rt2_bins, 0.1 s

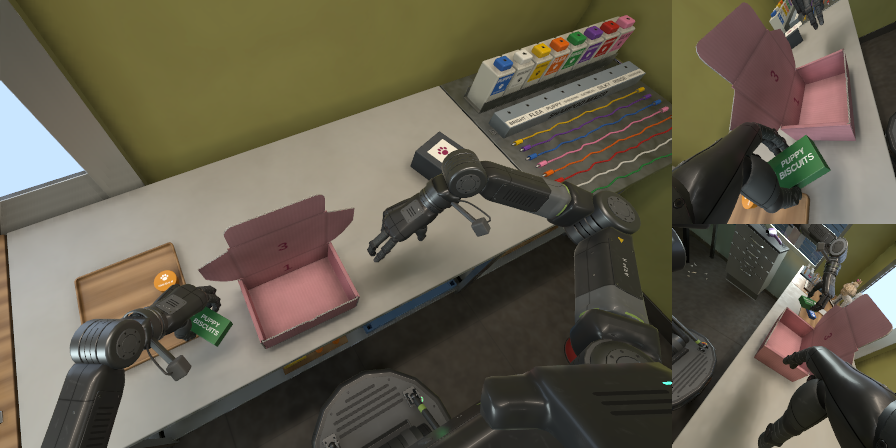R 410 -138 156, -1 -1 -100, 6 100 -1, 96, tips 15 -12 123, 24 104 125, 6 106 125, -10 40 66, -21 39 60. L 457 304 125, 0 0 -100, -57 82 0, 49, tips 15 -12 124, 24 -76 125, 6 -77 125, -10 -42 56, -22 -42 51. Base. Camera 180 170 859, 42 -26 -87, -46 -89 4

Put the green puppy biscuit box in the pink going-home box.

0 128 128 128 128 128 128 0 128 128 128 128 128 128 128 128 128 128 128 128 128 128 128 126 114 128 128 128 112 163 128 128 128 128 128 128 128 128 128 128 128 128 128 128 128 128 128 128
